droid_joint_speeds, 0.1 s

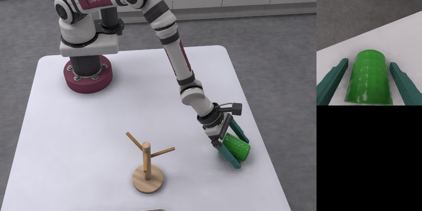R joints -46 57 94 142 19 19, 382 456 22, 35 60 -72, 85 -53 -2, 80. Camera 805 169 749, -65 7 -76, 10 99 0

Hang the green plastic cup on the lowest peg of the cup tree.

[0.00, 0.00, 0.00, 0.00, 0.00, 0.00, 0.25]
